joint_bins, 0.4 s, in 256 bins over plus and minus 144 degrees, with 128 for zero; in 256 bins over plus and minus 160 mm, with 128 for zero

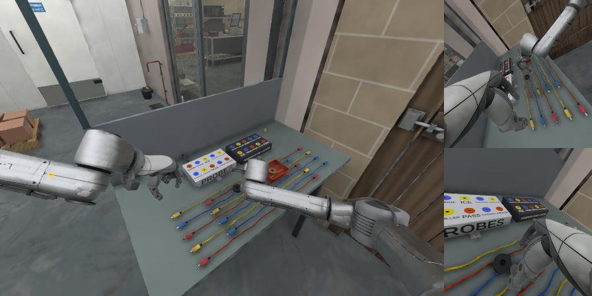R joints 46 37 -65 94 18 -70 96, 719 -138 40, 10 20 -98, 93 -36 2, 30, tips 14 18 122, 17 83 123, 7 47 80, -11 43 71. L joints 98 73 -112 140 43 -36 66, 515 133 241, 0 0 -100, -71 71 0, 27, tips 14 -21 134, 16 -81 135, 7 -47 80, -11 -44 71. Torso joints 780. Base. Head -4 37. Camera 143 -4 673, 80 -5 -60, -6 -100 0

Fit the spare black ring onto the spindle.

128 127 128 129 127 127 128 74 128 128 128 128 128 128 128 128 128 128 128 128 128 128 128 128 128 128 128 66 128 128 128 128 128 128 128 128 128 128 128 128 128 128 128 128 128 128
